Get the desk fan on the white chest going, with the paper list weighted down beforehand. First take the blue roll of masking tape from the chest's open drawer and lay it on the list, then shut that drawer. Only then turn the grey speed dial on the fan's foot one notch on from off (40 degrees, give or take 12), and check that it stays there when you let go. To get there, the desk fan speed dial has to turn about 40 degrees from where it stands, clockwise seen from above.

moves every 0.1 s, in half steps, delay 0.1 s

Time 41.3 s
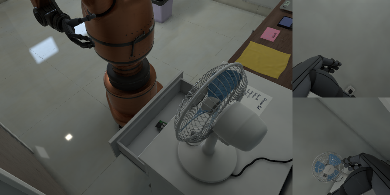C551 R450595403599489496499527404081t513490603i518589604m503590605r489590602e403523448 L567586489480487403402507519081t513510603i518411604m503411605r489410602e537528562

hold
R500502500 L500502500
R500508500e500510500 L500508500e500510500
R500518500e501520502 L500518500e498520501
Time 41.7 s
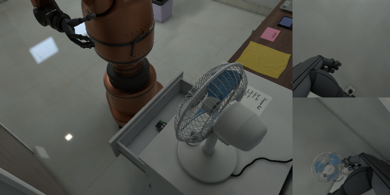C551 R450595403599489496499527404081t513490603i518589604m503590605r489590602e403524448 L567587489480487403402507519081t513510603i518411604m503411605r489410602e538529562

R498528501e501530502 L500528500e498530501
R498536501e500536500 L500536500e500536500
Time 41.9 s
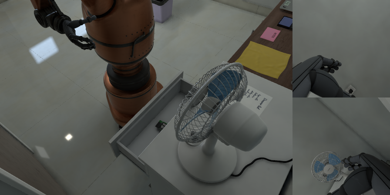C551 R450598403599489496499527404081t513490603i518589604m503590605r489590602e403527448 L567589489480487403402507519081t513510603i518411604m503411605r489410602e538532562

R500544500e498544496 L500544500e504544498
R500552500e498550490 L500552500e507550497
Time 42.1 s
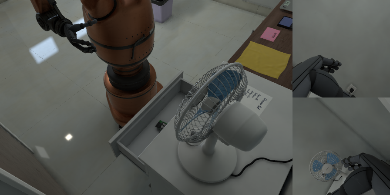C551 R450602403599489496499527404081t513490603i518589604m503590605r489590602e403532447 L567594489480487403402507519081t513510603i518411604m503411605r489410602e538537562

R500550500e498548492 L500550500e505548497
R500544500e499544498 L500542500e502544499
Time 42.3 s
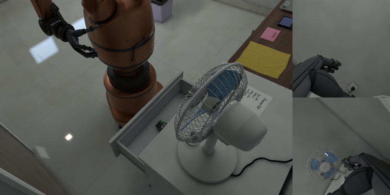C551 R450608403599489496499527404081t513490603i518589604m503590605r489590602e402537446 L567600488480487403402507519081t513510603i518411604m503411605r489410602e539542562

R500540500e501540502 L498538501e498540501
R500540500e501542502 L499540503e498542501
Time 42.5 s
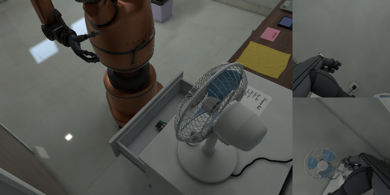C551 R450613403599489496499527404081t513490603i518589604m503590605r489590602e402542446 L567604488480486403402508519081t513510603i518411604m503411605r489410602e539546562

R500542500e501542502 L500542500e500542500
R500542500e500542500 L500544500e502544499
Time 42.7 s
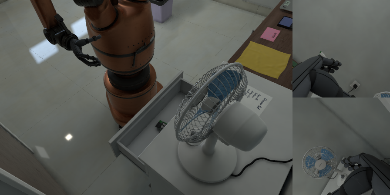C551 R450617403599489496499527404081t513490603i518589604m503590605r489590602e402546446 L567609489480486403402507519081t513510603i518411604m503411605r489410602e539551562

R501540502e500540500 L500542500e500542500
R501542502e500542500 L500542500e500542500
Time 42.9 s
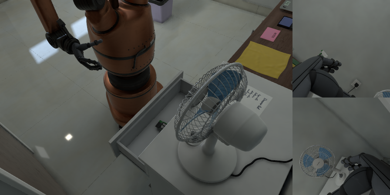C551 R450622403599489496499527404081t513490603i518589604m503590605r489590602e402551446 L567614489480486403402507519081t513510603i518411604m503411605r489410602e539556562

R500544500e499544498 L500542500e500544500
R500542500e500542500 L500540500e498542501
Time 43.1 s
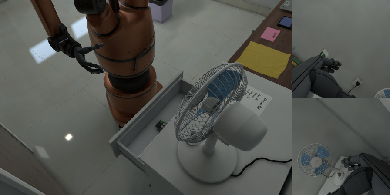C551 R450627403599489496499527404081t513490603i518589604m503590605r489590602e402556446 L567618489480487403402507519081t513510603i518411604m503411605r489410602e539561562

R498540501e500540500 L500540500e500542500
R498538501e501540502 L498540501e500540500
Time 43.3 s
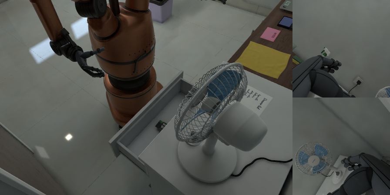C551 R450631403599489496499527404081t513490603i518589604m503590605r489590602e402560446 L567623488480487403402507519081t513510603i518411604m503411605r489410602e539565562

R500540500e500540500 L500540500e500540500
R500540500e500542500 L500540500e500540500
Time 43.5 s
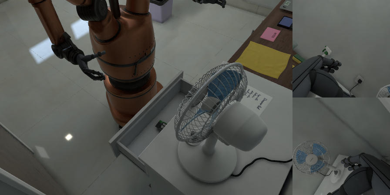C551 R450636403599489496499527404081t513490603i518589604m503590605r489590602e402564446 L567627489480486403402507519081t513510603i518411604m503411605r489410602e539569562

R500540500e500542500 L500540500e500540500
R500540500e501540502 L500540500e498540501
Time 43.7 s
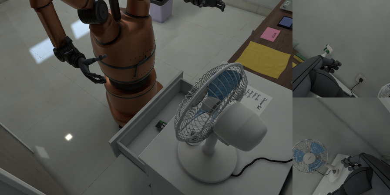C551 R450640403599489496499527404081t513490603i518589604m503590605r489590602e402569446 L567632488480487403402507519081t513510603i518411604m503411605r489410602e539574562

R500540500e499542503 L500540500e498540501
R500542500e500542500 L500542500e500542500
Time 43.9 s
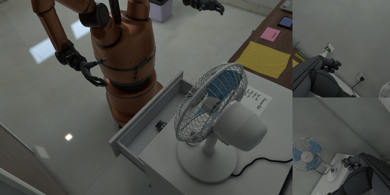C551 R450645403599489496499527404081t513490603i518589604m503590605r489590602e402573446 L567636488480487403402507519081t513510603i518411604m503411605r489410602e539578562

R500542500e500542500 L498540501e500542500
R500540500e500542500 L501540502e500542500
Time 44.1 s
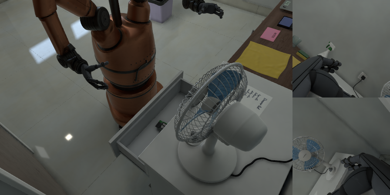C551 R450649403599489496499527404081t513490603i518589604m503590605r489590602e402578446 L567641488480487403402507519081t513510603i518411604m503411605r489410602e539583562

R498536501e502538504 L501538502e498538501
R498530501e502532510 L500532500e493534503
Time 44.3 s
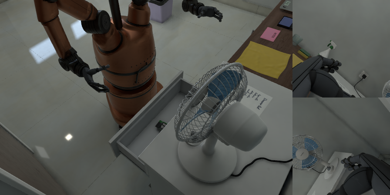C551 R450653403599489496499527404081t513490603i518589604m503590605r489590602e402582446 L567645489480486403402507519081t513510603i518411604m503411605r489410602e539587562

R500522500e503524512 L500520500e489524505
R500512500e501514506 L498510501e495512503
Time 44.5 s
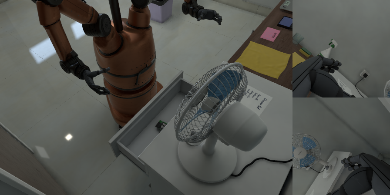C551 R450657403599489496499527404081t513490603i518589604m503590605r489590602e403585448 L567648489480487403402507519081t513510603i518411604m503411605r489410602e537590562

hold
hold
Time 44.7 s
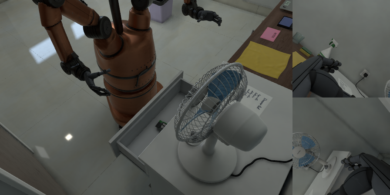C551 R450657403599489496499527404081t513490603i518589604m503590605r489590602e403585448 L567649489480486403402507519081t513510603i518411604m503411605r489410602e537590562

hold
hold
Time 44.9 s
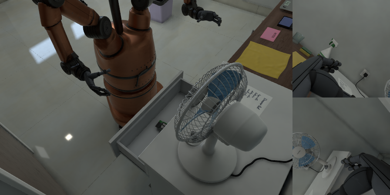C551 R450657403599489496499527404081t513490603i518589604m503590605r489590602e403585448 L567649489480487403402507519081t513510603i518411604m503411605r489410602e537590562

hold
R512504501492496502500t500511501i500488501m500488500r500488500
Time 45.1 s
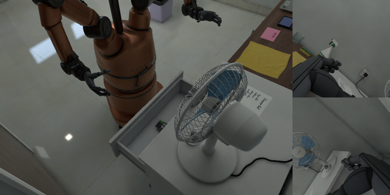C551 R450657403599489496499527404081t513490603i518589604m503590605r489590602e403585448 L567649489480487403402507519081t513510603i518411604m503411605r489410602e537590562

R523510502485492505500
R535516503477486508500t500512501i500487501m500488500r500489500
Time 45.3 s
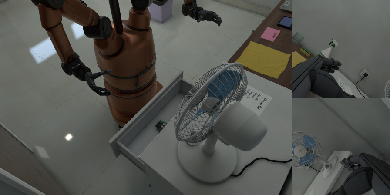C551 R452658403600490499502521402070t513497605i518579606m503581605r490581602e403587446 L567649489480487403402507519081t513510603i518411604m503411605r489410602e537590562

R544518504471484509500t500511500i500490500m500488500r500489500
R548520504469482508500t500512500i500489500m500488500r500488500
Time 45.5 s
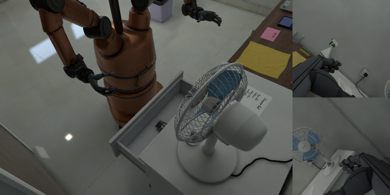C551 R457660404600494507507511401060t513503605i518574606m503576605r490576602e403590442 L567649489480487403402507519081t513510603i518411604m503411605r489410602e537590562

R548522504469482510500t500511500i500490500m500489500r500489500
R548520504468482511500t500508500i500497500m500498500r500495500
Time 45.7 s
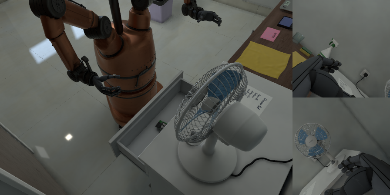C551 R462663404599498514514500401045t513510605i518567606m503568605r490568602e404593437 L567649489480487403402507519081t513510603i518411604m503411605r489410602e537590562

R549520505468482511500t500502500i500497500m500497500r500497500
R549520505468482511500t500507499i500494499m500497499
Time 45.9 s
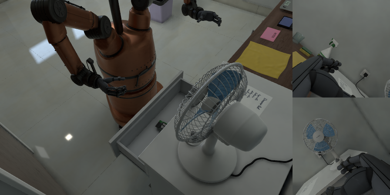C551 R467665405598504520521488403041t513513605i518566606m503567605r490566602e405596434 L567649489480487403402507519081t513510603i518411604m503411605r489410602e537590562

R551520505468482511500t501518496i500487497m500492498
R548520504469482510500t500505499i500497499m500498499
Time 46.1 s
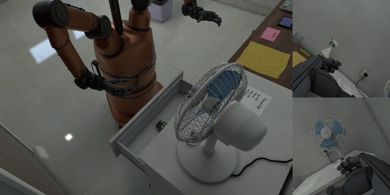C551 R472668406596511526528477407031t513519604i518560605m503563605r490565602e407599431 L567649489480487403402507519081t513510603i518411604m503411605r489410602e537590562

R549518505469482510500t500495501i500504501m500501501
R549518505467482509500
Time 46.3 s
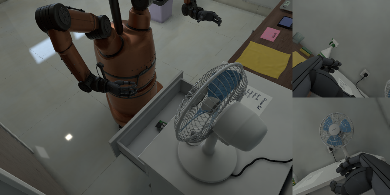C551 R478670406594517531535468412027t513521603i518560605m503563604r490565602e409601428 L567649489480487403402507519081t513510603i518411604m503411605r489410602e537590562

R549520505468480511500t500493501i500505501m500502501
R546522505469482510500
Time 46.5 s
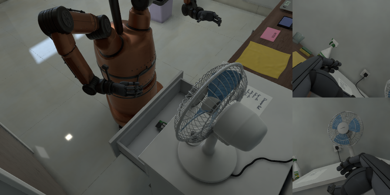C551 R483672407590525535542458419037t513515605i518564606m503564605r490565602e412603426 L567649489480487403402507519081t513510603i518411604m503411605r489410602e537590562

R545522507469482510500
R542524509468482511500
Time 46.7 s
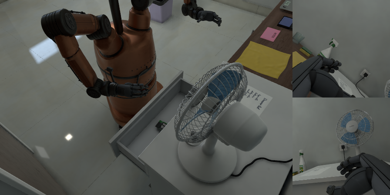C551 R488675408587532538549451428038t513514604i518565606m503565605r490565602e414605424 L567649489480487403402507519081t513510603i518411604m503411605r489410602e537590562

R538528511468482511500
R535532512468482511500
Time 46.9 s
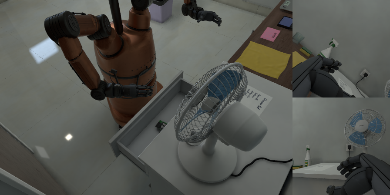C551 R492678409583540539556445438038t513514604i518565606m503565605r490565602e417606422 L567649489480487403402507519081t513510603i518411604m503411605r489410602e537590562

R533536513467482509500
R528538513469482508500
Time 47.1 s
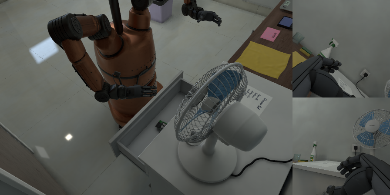C551 R495682411579547539561440449038t513514604i518565606m503565605r490565602e420608421 L567649489480487403402507519081t513510603i518411604m503411605r489410602e537590562

R527540514469482510500
R526540517468482511500
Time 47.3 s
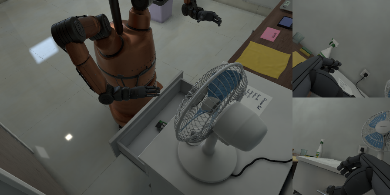C551 R498687412575554538566436461038t513514604i518565606m503565605r490565602e422611419 L567649489480487403402507519081t513510603i518411604m503411605r489410602e537590562

R526540517468482511500
R526540517468482511500
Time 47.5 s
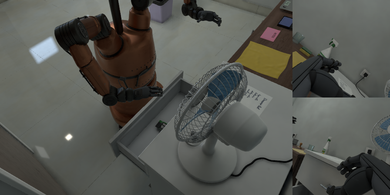C551 R501692414570562536571435473038t513514604i518565606m503565605r490565602e425612418 L567649489480487403402507519081t513510603i518411604m503411605r489410602e537590562

R526542517468482511500
R526542517468482511500
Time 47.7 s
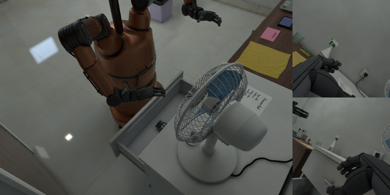C551 R503696416565568532575435486038t513514604i518565606m503565605r490565602e428614418 L567649489480487403402507519081t513510603i518411604m503411605r489410602e537590562

R526542518468482511500
R526540517468482511500
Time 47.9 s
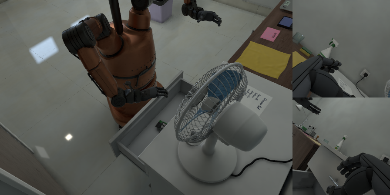C551 R506701417560575528578437499038t513514604i518565606m503565605r490565602e431615417 L567649489480487403402507519081t513510603i518411604m503411605r489410602e537590562

R526542517469482510500
R526542517469482508500
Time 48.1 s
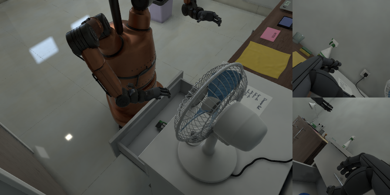C551 R509706419556580523580441512038t513514604i518565606m503565605r490565602e435616417 L567649489480487403402507519081t513510603i518411604m503411605r489410602e537590562

R524540517467482509500
R522536518471484509500e519512498
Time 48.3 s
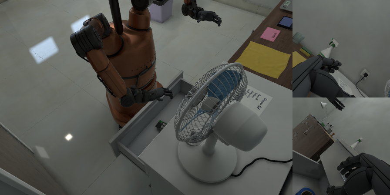C551 R511711421552584516580445524038t513514604i518565606m503565605r490565602e438618416 L567649489480487403402507519081t513510603i518411604m503411605r489410602e537590562

R520536519476486509500e477532484
R519538517476486509500e435560471
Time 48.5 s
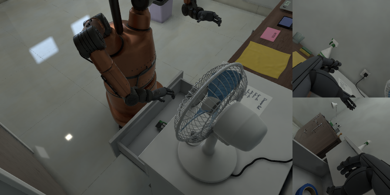C551 R514715423548587511580451534038t513514604i518565606m503565605r490565602e437621415 L567649489480486403402507519081t513510603i518411604m503411605r489410602e537590562

R519538513473484508500e433572472
R522540509469484510500e466564481
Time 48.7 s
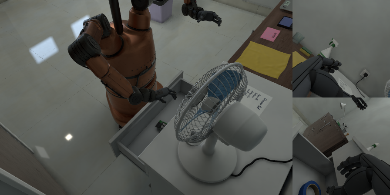C551 R516719424546589505579457543038t513514604i518565606m503565605r490565602e429629412 L566649489480487403402508519081t513510603i518411604m503411605r489410602e537590562

R527542509468482511500e501550488
R531546505469482510500e523546492
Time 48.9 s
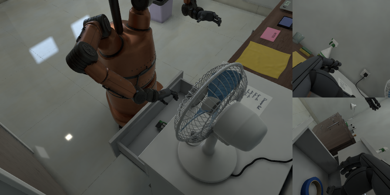C551 R518724425542591497578466553038t513514604i518565606m503565605r490565602e429634410 L567649489480487403402507519081t513510603i518411604m503411605r489410602e537590562

R541560494477486507500e539556493
R551570480484492503500e551566496
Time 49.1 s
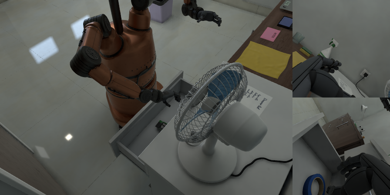C551 R523730424540591490575473560038t513514604i518565606m503565605r490565602e433640410 L567649489480487403402507519081t513510603i518411604m503411605r489410602e537590562

R555572472e555570500
R552566469e552566506 Le502498499
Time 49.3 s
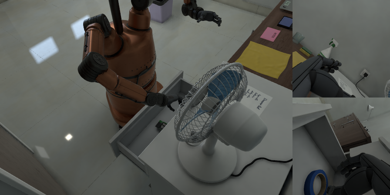C551 R529738421540591488575476562038t513514604i518565606m503565605r490565602e439647410 L567649489480487403402507519081t513510603i518411604m503411605r489410602e538590562

R537550476e537552507
R520534486e522540505 L500500500
